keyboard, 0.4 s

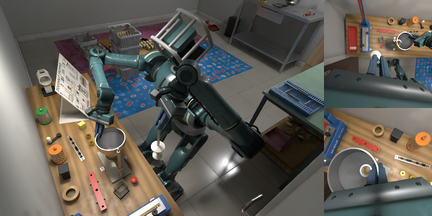R -244 799 635, -17 87 -46, -94 1 35, 5. L 33 511 467, -32 94 -12, -39 -1 92, 9. Base. Camera 1790, 6 68 73, 100 -8 0

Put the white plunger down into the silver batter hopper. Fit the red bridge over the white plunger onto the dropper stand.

R> d1 f1 z17 L> x9
